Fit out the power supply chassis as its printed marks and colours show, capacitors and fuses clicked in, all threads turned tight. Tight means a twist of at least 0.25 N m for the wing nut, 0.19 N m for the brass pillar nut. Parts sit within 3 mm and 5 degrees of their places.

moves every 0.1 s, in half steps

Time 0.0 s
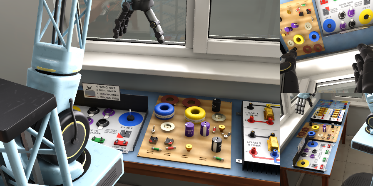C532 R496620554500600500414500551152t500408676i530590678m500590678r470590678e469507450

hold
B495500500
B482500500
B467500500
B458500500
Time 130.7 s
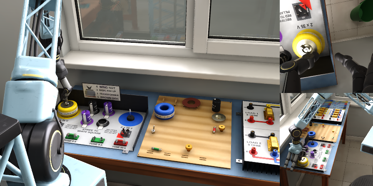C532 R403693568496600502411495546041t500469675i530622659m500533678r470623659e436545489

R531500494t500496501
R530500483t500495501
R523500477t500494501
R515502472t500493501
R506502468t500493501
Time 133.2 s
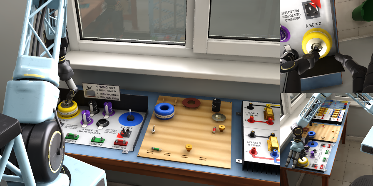C532 R409694565495600503411495545040t500470675i530622659m500533678r470623659e440543487

R502502462t500491502
R490502465t500490502
R480502463t500489502
R479502469t500490502
R484502478498502502500t500495501
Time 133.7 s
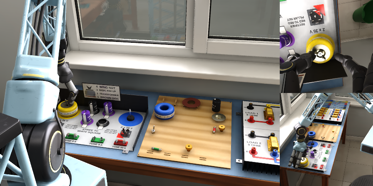C532 R408694559496600503411495544053t500457677i530622659m500533678r470623659e440540484

R492500483498492502500t500501500
R503500488498478500500t500505500
R522502501498462500500t500507499
R533502514498456498500t500508499
R525502513500470498500
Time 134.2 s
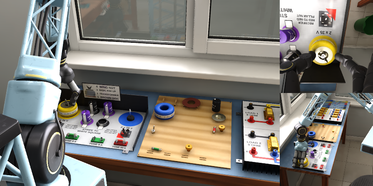C532 R411694558496600500402496521049t500461677i530622659m500533678r470623659e445541485

R508500503
hold
hold
R500500498500502500500t500502500i500502498m500498500r500502498
R500500498500504500500t500506500m500494500
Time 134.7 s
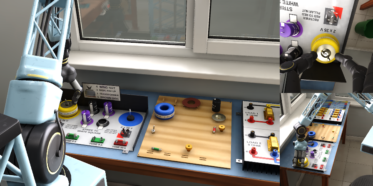C532 R412694559497600500401497516046t500464676i530622659m500533678r470623659e446542485

R500500500500506500500t500509500m500491500
R500500500500508500500t500511500i500503497m500489500
R500500500500506500500t500512500m500488500
R500500498500506500500t500506500m500494500
R500500500500506500500t500502499m500498499
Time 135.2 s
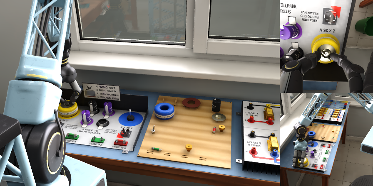C532 R413694559497600501403497522021t500474677i530621660m500519678r470622659e445541485

R498500500500506500500t500504498i500502498m500497498r500501499
Rt500505498i500498501m500496498r500497502
Ri500496503r500495504
Ri500497503r500495504
Ri500499500
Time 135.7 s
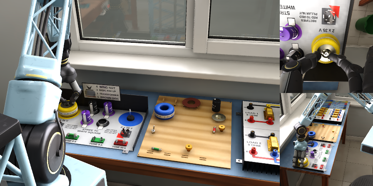C532 R413694559497600501403497525019t500474676i530614666m500516677r470614666e445541485

Ri500501499r500500499
R498498500500512500500t500512496m500488495r500502498
R498500500500532500500t500523490i500496503m500472486r500503498
R498500500500548500500t500534483i500494504m500458473r500503498
R498498502500554502500t500534483i500493505m500458473r500501499
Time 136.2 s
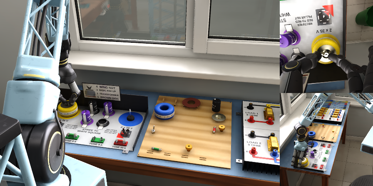C532 R413694558498600501410497544015t500475676i530611668m500514676r470612667e441540485

R500498502500556502500t500534483i500493504m500459474r500497502
R500498504502558502500i500493504m500460475
R500498504502558500500r500495503
R502498504502558502500i500494503m500461476
R501498506502560502500
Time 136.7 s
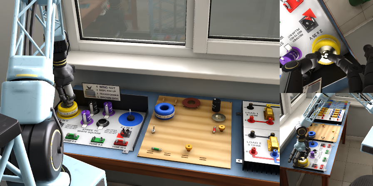C532 R412695558499600502442498582014t500476676i530602673m500512675r470607671e432539484

R504498504504560502500t500533484i500495502m500462477r500495503
R504496504504558500500i500495502m500463477
R504496504502560500500
R505498505502550502500
R507498505504530502500t500532485i500493504m500464478r500498501
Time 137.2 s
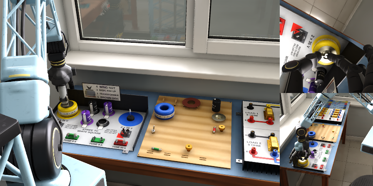C532 R412694558500600502486498599013t500476676i530602672m500512675r470602673e424538483

Rt500531486m500465479
R507498505502508500500
Rt500530486m500466479r500499500
Rm500466480
Rr500498500
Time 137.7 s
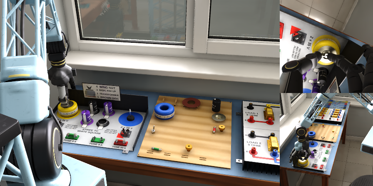C532 R412694558500600503491497600013t500476676i530599674m500512675r470600674e424538482

R507494505t500527488i500498501m500470483r500501500
R507486505t500514494i500506497m500487493r500510494
R507478505t500496499i500513493m500511501r500516490
R507468505t500488501i500522485m500522503r500516489
R507466505502494500500t500487501i500519486m500524503r500516489
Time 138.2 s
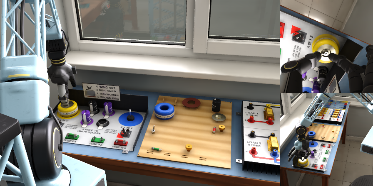C532 R412691559500600503492497600023t500473675i530611668m500520676r470613666e424536481

R502484500500476500500i500513490r500512491
R500496500500452500500t500496500i500506495m500505500
R500498500500428500500
R500496500500414502500e546504505
R500496500500410502500m500499500
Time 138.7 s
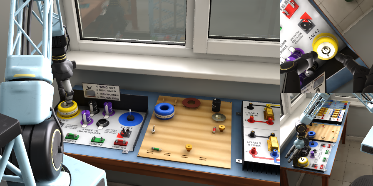C532 R413689559498600503443497582047t500464676i530624657m500534678r470625657e433535481

R500498500500418500500
R500498500500440500500
R500500500500464500500
R500500500500484500500
hold
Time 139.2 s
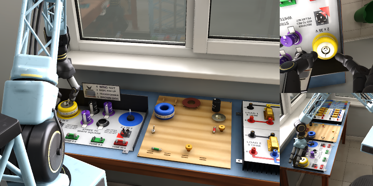C532 R412688559497600501411497545046t500464676i530624657m500534678r470625657e440537482

hold
R500504498500534502500
R500506498500568502500
R500508500500582500500
R500512500500580500500
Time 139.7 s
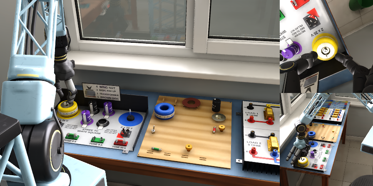C532 R412690559497600503436496577046t500464676i530624657m500534678r470625657e434536481

R500522500500556500500
R500526500500526498500
R500518500
R502506498500500500500
hold
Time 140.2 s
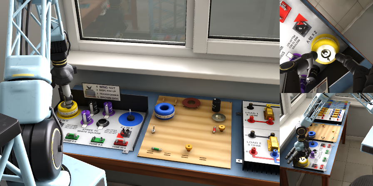C532 R412694559498600503459497591046t500464676i530624657m500534678r470625657e429538483

hold
R500498502500502500500t500502500m500499500
R502498500500504500500t500505500m500495500
R502500500500506500500t500509500m500492500
R500500500500506500500t500511500m500489500
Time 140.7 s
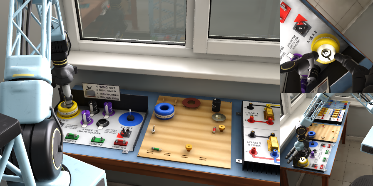C532 R413694559498600503462496592038t500468676i530624657m500530678r470625657e429538483

R500500500500506500500t500512500m500489500
R500500500500506500500t500502500m500498500
R500500500500506500500t500504498i500496503m500495498r500497502
R498500500500506500500t500503498i500493506r500494505
Ri500492506r500493506
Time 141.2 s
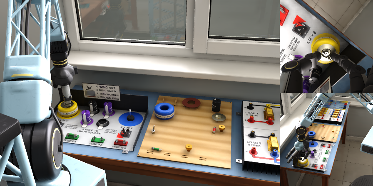C532 R413694559498600503467497594022t500475676i530621660m500520677r470622659e428538483

Ri500492506r500492506
R500498502i500492506r500492506
Ri500492505r500492506
Ri500492505r500492505
R500500500500510500500t500505499i500498501m500496499r500496502
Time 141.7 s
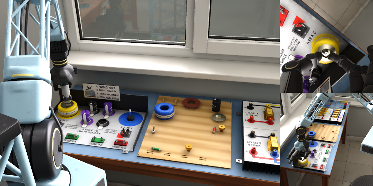C532 R413694559498600503468497595018t500477675i530608669m500519676r470610668e428538483

R500500500500528500500t500499501i500516488m500503502r500514489
R500500500500540500500t500501501m500500502
R500500498500546500500t500502501m500503502
R500500498500538498500t500509497i500503498m500486495r500503498
R500500500t500523489i500495504m500464481r500494505
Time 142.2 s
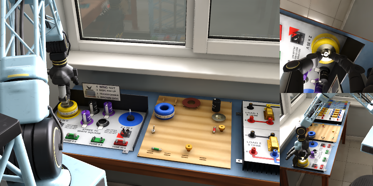C532 R413694559500600503500497600020t500478676i530624657m500521678r470624658e422538482

Rt500534481i500493506m500449467
Rt500533483i500492506m500451470r500492506
R500498500502504500500t500531484i500492506m500455472r500492506
Rt500527487i500492506m500461477r500492506
R502498500500506500500t500526488i500492505m500463479r500492505
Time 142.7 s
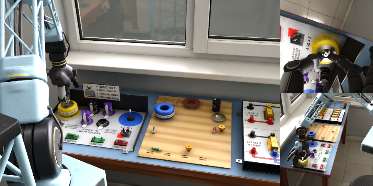C532 R413694559500600504500496600010t500481674i530613666m500515676r470612667e422538482

R502498500500498500500t500515494i500498501m500478490r500498501
R502498500500478500500t500501499i500504497m500497499r500504497
R500488500500472500500t500499500i500506496m500501500r500506496
R500466500500486500500
R506440497500496500500t500498500m500501500
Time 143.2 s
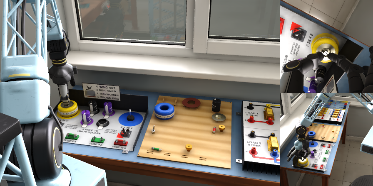C532 R413691559499600504485496599011t500481674i530614665m500515676r470613666e425536481

R523416491t500496500i500503498m500504500r500503498
R552418486t500492501i500506495m500509501r500507495
R585446476498498500500t500491501i500508494m500511501r500508494
R608478469498496500500t500493501i500507494m500509501r500507494
R619496466498494502500t500495501i500505496m500505501
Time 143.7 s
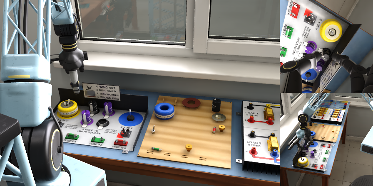C532 R430675554499600504482496598030t500473675i530622659m500526677r470622659e435525470

R619504464500494500500r500502498
R619508464500496500500r500504496
R619508466500496500500
R621508466498496500500
R619506466498494500500r500505496
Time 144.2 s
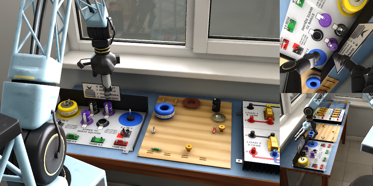C532 R463677545498600504478496597034t500470675i530624657m500528678r470621660e453523465

R617506464500494500500
R619508464500496498500r500503497
R619508466500496498500
R617508466500496500500
R619506466500496500500e556512485
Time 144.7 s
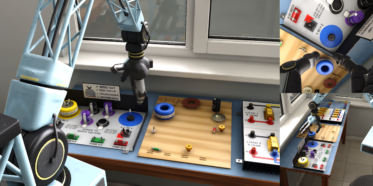C532 R495679535498600503473496596034t500470675i530624657m500528678r470625657e471525460

R621506466500494500500
R619506466
R619508464500496498500
R619506464500494498500
R617508466
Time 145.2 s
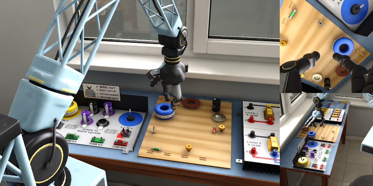C532 R528681526498600503468496595034t500470675i530624657m500528678r470625656e487530454

R619508466500496500500
R619508466500494500500
R619506466500494498500
R615510465500496498500
R609516467500496498500
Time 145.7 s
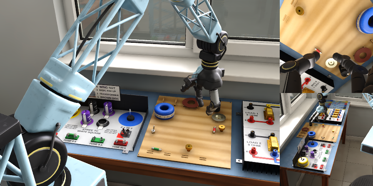C532 R560683517498600503463496593034t500470675i530624657m500528678r470625656e505538449

R590524472
R554532484
R523528495
R506514499500498498500
hold
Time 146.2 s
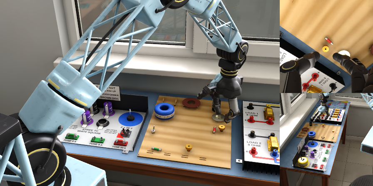C532 R574689513498600503462497592034t500470675i530624657m500528678r470625656e514546448

R498500500
hold
hold
R500516500
R500532502
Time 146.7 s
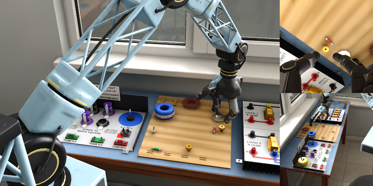C532 R574690513499600503461497592034t500470675i530624657m500528678r470625656e514546448

R502546502
R500548500
R500546498
R500536500
R500520500
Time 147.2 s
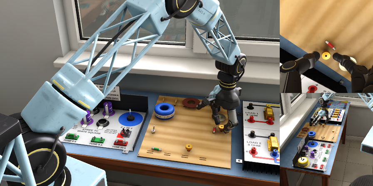C532 R574702513498600503461497592034t500470675i530624657m500528678r470625656e518553451

hold
hold
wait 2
Rt500503500m500497500
Rt500506500m500493500
Rt500509500m500490500
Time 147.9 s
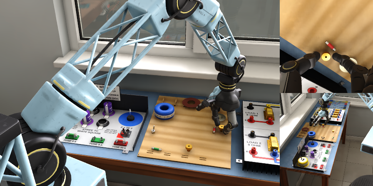C532 R574703513499600503461497592029t500472675i530624657m500525678r470625656e518554451

Rt500511500m500489500
Rt500504499i500499501m500493498r500498502
Rt500509496i500493506m500484493r500493506
Rt500515493m500473487r500493506
Rt500517492i500492506m500474487r500492506
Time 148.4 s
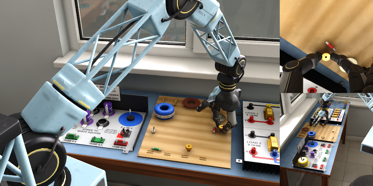C532 R574703513499600503461497592018t500478675i530620661m500519677r470620661e518554451

R492490499500496500500t500519493i500492506m500473488r500492506
R480474500500490500500t500518493i500492506r500492506
R453466503500472500500i500492505r500492505
R419470504500448500500i500492505r500492505
R393478503500432502500i500492505r500492505
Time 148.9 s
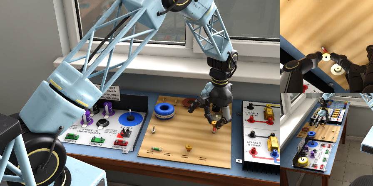C532 R564698513498600503442497581017t500478675i530608670m500519677r470608669e514547449

R379482502500426502500i500492505r500492505
R375486503500424500500i500492504r500492505
R375488505500422500500e464464496
R375486505500422502500e466468498
R377486503498422502500i500496501
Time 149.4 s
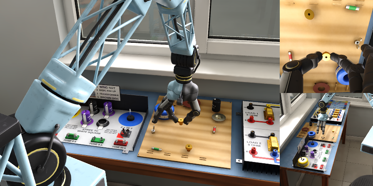C532 R530694514497600501402497522017t500478675i530598675m500519677r470599675e504535446

R377486503500424502500
R375486505500424502500
R375486503500424502500
R376488505500422502500
R381498504500426502500
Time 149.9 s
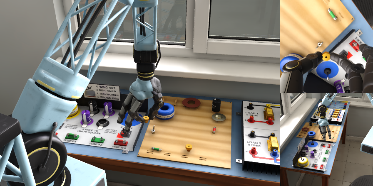C532 R496690515498600498414497450017t500478675i530594676m500519677r470598675e495529446

R389512503498432502500
R415528504500448502500
R455540503500474500500
R486536500500492502500
R498516500
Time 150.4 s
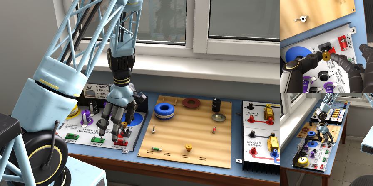C532 R478697515499600496439496421017t500478675i530594676m500519677r470598675e492533455

hold
hold
hold
R502504498
R500506498502500498500
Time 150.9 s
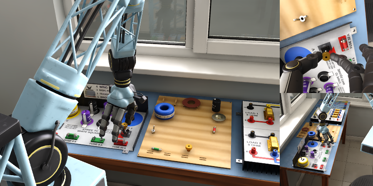C532 R478698515498600497439496421017t500478675i530594676m500519677r470598675e493533455

R500510498
R500510500500500500500
R500512500
R500512500
R500508500
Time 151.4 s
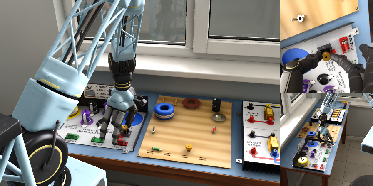C532 R478701515498600497439497421017t500478675i530594676m500519677r470598675e493535457

R500504500500502500500
R500504500500516500500
R500504498500532500500
R500504498500554500500
R500504498500574500500
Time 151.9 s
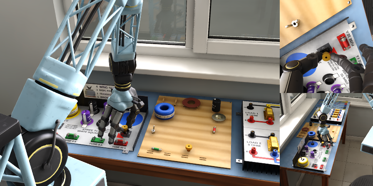C532 R478701515498600498422497437017t500479675i530594676m500519677r470598675e490533458

R500504498500582500500
R500504498498584500500
R500502498498584500500
R500502498500584498500
R500504498500584498500
